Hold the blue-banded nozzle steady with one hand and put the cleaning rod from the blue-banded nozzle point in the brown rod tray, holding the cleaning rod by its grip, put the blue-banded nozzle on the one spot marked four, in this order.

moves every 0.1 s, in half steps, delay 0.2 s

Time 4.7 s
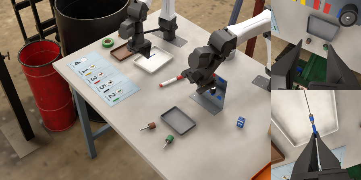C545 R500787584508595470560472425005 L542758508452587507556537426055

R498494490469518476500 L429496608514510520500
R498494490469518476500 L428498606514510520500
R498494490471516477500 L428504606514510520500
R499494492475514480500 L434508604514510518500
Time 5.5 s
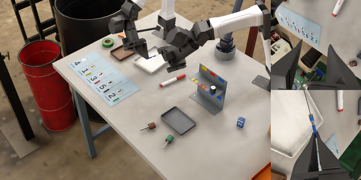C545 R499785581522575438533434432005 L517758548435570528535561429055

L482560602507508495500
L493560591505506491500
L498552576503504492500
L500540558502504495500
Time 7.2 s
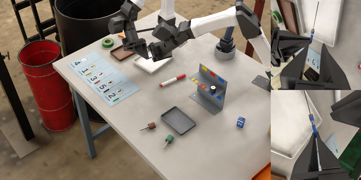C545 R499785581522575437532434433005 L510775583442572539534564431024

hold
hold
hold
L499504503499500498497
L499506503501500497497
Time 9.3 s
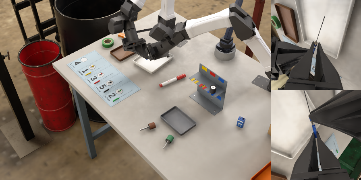C545 R499785581522575437532434433005 L508780588443572539534564432009

hold
hold
R494500496498502501500 L503502503501500497500
R489500494497502503500 L509504505500502496500
R486500493496500506500 L510504504502502495500
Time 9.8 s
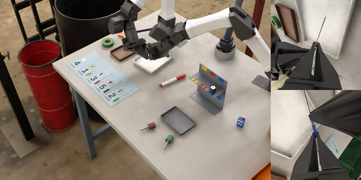C545 R499785581522575437532434433005 L508780588444572540535564432006

R484500491496500506500 L511504506502502495500
R478500487
R470500484
R465500482
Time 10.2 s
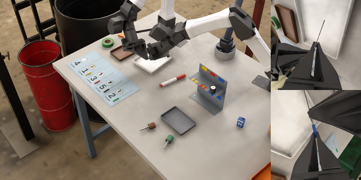C545 R498786580522574437532433433005 L508781589444573540535564432006

R462498481 L509502505
R460498481499500503500 L506502504501502497500
R460500479 L501500504
R456500477499500498500 L500502500500500500500
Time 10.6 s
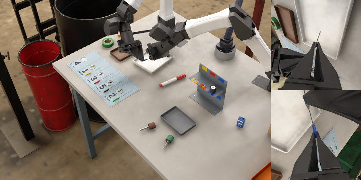C545 R492786577521574436533434433005 L508781589445573540535564432006

R454500475 L500500500
R454500475499500498500 L500500500501500502500
R454500477499500498500 L501500502
R461500477
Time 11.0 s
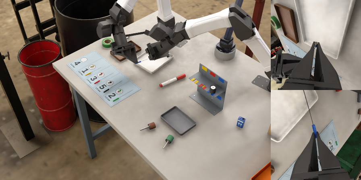C545 R484786574521575437533434433005 L508781588444573539535564431006

R468502480 L501496502
R479502485
R487500490
hold
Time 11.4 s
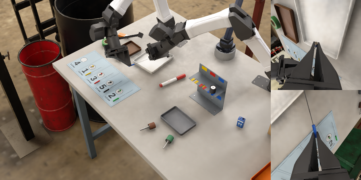C545 R477786570522574437533434433005 L508781588443573539535564432006

hold
R500500500
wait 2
R499498507504498500500
R494500517509496505500
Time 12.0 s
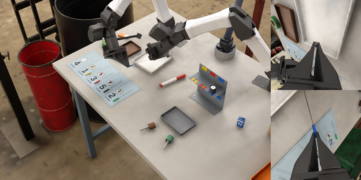C545 R476786569522574437533434433005 L508781588444573539535564432006

R485502534517494510500
R481504549526492516500
R477502561532490520500
R477504567534488521500
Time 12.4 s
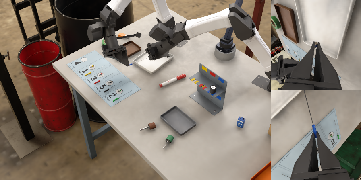C545 R475787573520580443537440429005 L508781588443573539535564432006

R476504570537488522500
R475502568537488522500
R473502569535488523500
R473502569534486521500
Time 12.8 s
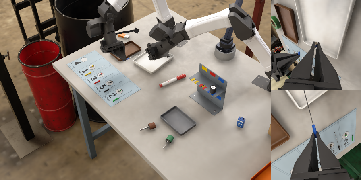C545 R470787586511592464549463421005 L508781588443573539535564432006

R474502564534488521500
R474502560533488519500
R480502547526492516500
R487502531517494510500
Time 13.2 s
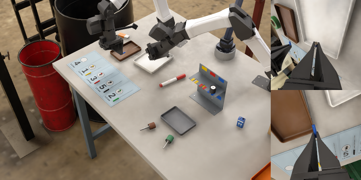C545 R465788598500599486559488420005 L508781588443573539535564432006

R494500517
hold
hold
hold
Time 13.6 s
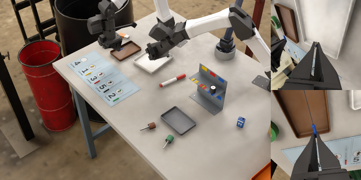C545 R463788603495600496562500421005 L508781588443573539535564432006

R496506501
R495512504501498502500
R492524507501498504500
R492532507501496504500
R492536507
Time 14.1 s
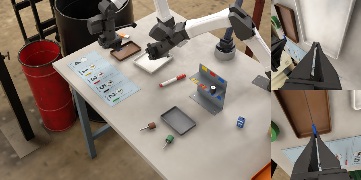C545 R463790604494600496562500422005 L508781588443573539535564432006

R495534504499498503500
R497528503
R498520501
hold
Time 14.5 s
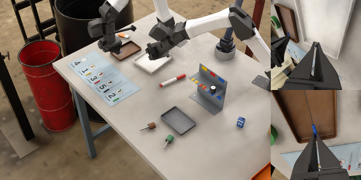C545 R461796605492600495563501422005 L508781588443573539535564432006

hold
hold
R500504500500500500517
R498502501 L503500501500500500500
R498500501 L502502499496500500500
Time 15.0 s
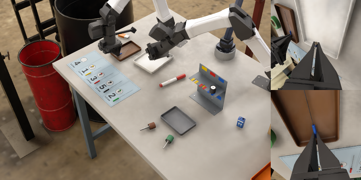C545 R461797605492600495563502422005 L507781588443573539535564432006

R497496499 L502504499491502499500
R498492501 L499506498480504499500
R500488500 L499512498471506497500
R506480498 L499518498464506495500
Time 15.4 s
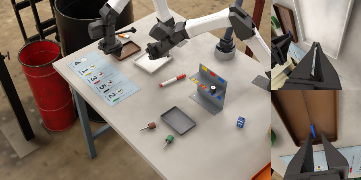C545 R461797605492600495563502422022 L508781588444574537534561429006

R509468494 L499520498460506497500
R522460489 L499520496458506497500
R530456484 L499518496458506497500
R531462486 L499518498459508495500
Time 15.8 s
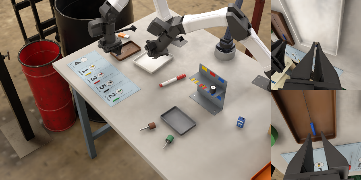C545 R462792604492600495563501422022 L508784588447582521532542415006

R524472490 L502518499459508495500
L502518499460506497500
R506492498 L501520497462506498500
L499522496471506497500
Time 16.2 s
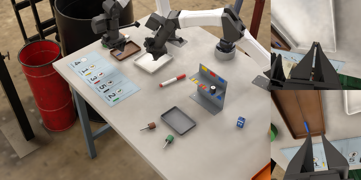C545 R468786601492600495563501423022 L508788588450586498529515405006

L499522498480504497500
L500520500488502498500
L500518500
L502512499
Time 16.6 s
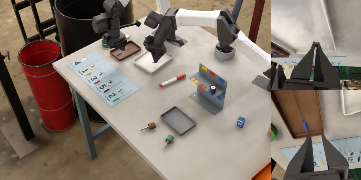C545 R468786601492600495563501423022 L507791587450586488527501404006

hold
hold
hold
R500500500500500500518 L498500501499500503510
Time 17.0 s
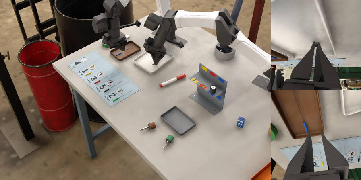C545 R468786601492600495563501423022 L508793587451586486527500404006

L498498501
hold
hold
hold
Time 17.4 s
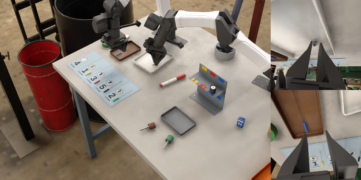C545 R468786601492600495563501423040 L508793587450586486527500404016

L498498501
hold
L499496503
L499494503
L501488502
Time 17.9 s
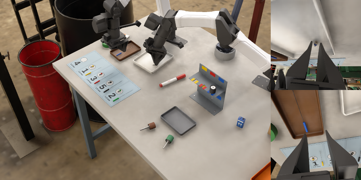C545 R468786601492600495563501423040 L508793587450586486527500404016

L501482502
L501474502
L501464502
L503462501
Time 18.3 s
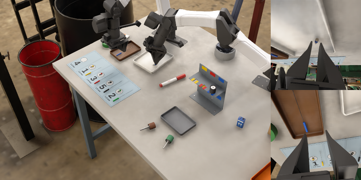C545 R468786601492600495563501423040 L507790588450585486527500404016

R504500499500502500500 L507466497499500498500
R515500494501504502500 L512474493
R530502488501508502500 L519486488
R545504482499512503500 L525494481
